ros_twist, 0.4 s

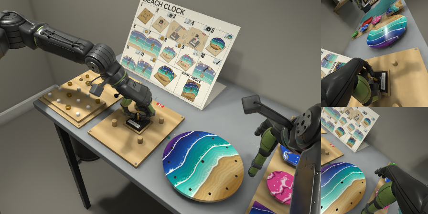R 590 -241 153, -8 14 -99, 89 45 -1, 96, tips 15 -12 123, 21 106 124, 4 106 125, -13 107 122, -28 104 102. L 497 95 26, 1 -1 -100, -70 71 -1, 10, tips 17 -29 107, 18 -62 108, 7 -45 65, -10 -42 58, -21 -41 52. Base. Camera 204 -349 571, 48 56 -68, 79 -61 6

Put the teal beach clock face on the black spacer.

right_twist: {linear: {x: 0.030, y: 0.004, z: -0.049}, angular: {x: 0.37, y: 0.18, z: 0.10}}
right_gripper: {position: 0.096}
right_thumb: {thumb_x: 0.000, thumb_y: 0.000, thumb_z: 0.000}
right_index: {index_x: 0.000, index_y: 0.000, index_z: 0.000}
right_middle: {middle_x: 0.000, middle_y: 0.000, middle_z: 0.000}
right_ring: {ring_x: 0.000, ring_y: 0.000, ring_z: 0.000}
right_little: {little_x: 0.000, little_y: 0.000, little_z: 0.000}
left_twist: {linear: {x: 0.001, y: 0.000, z: 0.083}, angular: {x: 0.00, y: 0.00, z: 0.00}}
left_gripper: {position: 0.048}
left_thumb: {thumb_x: -0.005, thumb_y: 0.066, thumb_z: 0.039}
left_index: {index_x: -0.007, index_y: -0.082, index_z: 0.041}
left_middle: {middle_x: 0.000, middle_y: 0.000, middle_z: 0.017}
left_ring: {ring_x: 0.000, ring_y: 0.001, ring_z: 0.012}
left_little: {little_x: -0.001, little_y: 0.001, little_z: 0.009}
cmd_vel: {linear: {x: 0.000, y: 0.000}, angular: {z: 0.000}}
